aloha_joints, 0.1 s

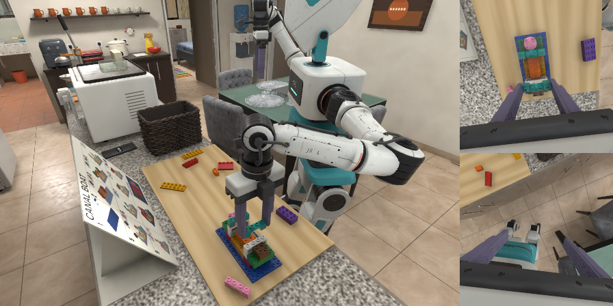R joints 150 36 -99 109 -36 100 -106, 275 -131 333, 0 0 -100, 0 -100 0, 128. L joints 95 90 -80 93 91 -105 -57, 362 555 125, 0 0 -100, -87 -50 0, 62. Torso joints 395. Base. Camera 416 982 601, 0 -85 -52, -100 2 -3
[1.662, 1.564, -1.398, 1.621, 1.582, -1.834, -0.988, 0.49, 2.619, 0.636, -1.731, 1.911, -0.621, 1.742, -1.850, 1.00, 0.395, 0.000, 0.000, 0.000]

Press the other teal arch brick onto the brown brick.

[1.661, 1.560, -1.399, 1.618, 1.580, -1.834, -0.984, 0.41, 2.620, 0.636, -1.731, 1.911, -0.622, 1.742, -1.850, 1.00, 0.395, 0.000, 0.000, 0.000]
